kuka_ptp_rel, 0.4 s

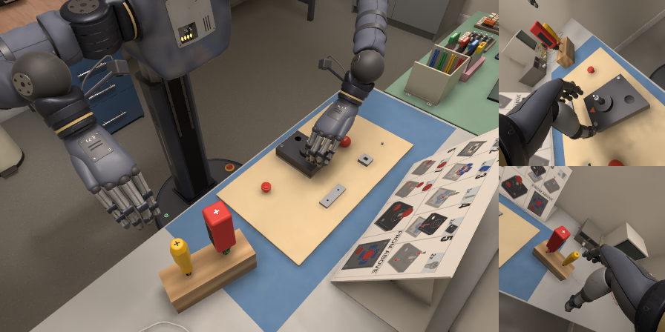R joints 82 95 -65 130 -100 72 -143, 420 -380 1111, 0 0 -100, 100 0 0, 96, tips 15 -12 123, 21 106 124, 4 106 125, -13 107 122, -28 104 102. L joints 84 41 -100 97 111 -45 -47, 500 69 931, 2 -5 -100, -1 100 -5, 75, tips 15 -4 124, 21 -93 125, 4 -93 125, -13 -94 122, -27 -91 109. Torso joints 725. Base. Camera 819 -462 1585, -48 42 -77, 70 71 -5

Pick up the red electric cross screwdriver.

R: PTP_REL {A1 0.07, A2 -0.16, A3 0.11, A4 0.02, A5 0.00, A6 0.24, A7 0.12}
L: PTP_REL {A1 7.77, A2 -9.36, A3 -4.29, A4 6.57, A5 -16.46, A6 8.20, A7 18.92}
L: GRIP(61.0)
L: SET_thumb({thumb_x 0.1, thumb_y -4.6, thumb_z 0.0})
L: SET_index({index_x -0.6, index_y 3.4, index_z 0.1})
L: SET_middle({middle_x 0.0, middle_y 3.3, middle_z 0.6})
L: SET_ring({ring_x 0.1, ring_y 7.5, ring_z 0.1})
L: SET_little({little_x -0.2, little_y 3.2, little_z -0.2})
